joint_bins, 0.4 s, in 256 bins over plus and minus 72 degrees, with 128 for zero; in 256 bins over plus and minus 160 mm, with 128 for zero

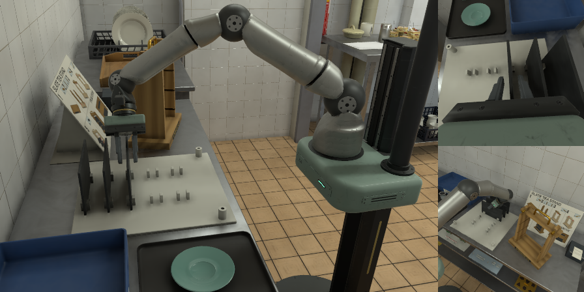R joints 23 53 11 72 30 68 62, 662 -46 122, 2 61 -79, 100 -3 0, 30. Torso joints 584. Base. Camera 671 949 650, -24 -86 -45, -97 25 2

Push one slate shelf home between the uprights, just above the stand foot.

128 128 128 128 128 128 128 1 128 128 128 128
